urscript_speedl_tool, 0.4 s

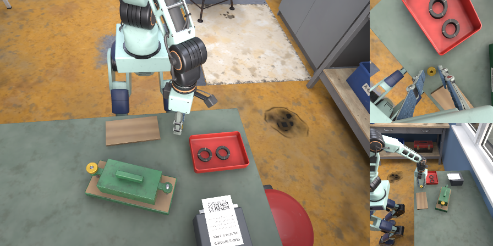R 38 626 407, 0 100 0, -20 0 -98, 42. Base. Camera 660, 7 84 54, 100 -9 0

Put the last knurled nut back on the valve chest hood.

speedl(in_tool([-0.001, 0.001, 0.013, 0.00, 0.00, 0.00]), a=5)
rq_move(177)
set_base([0.000, 0.000, 0.000])
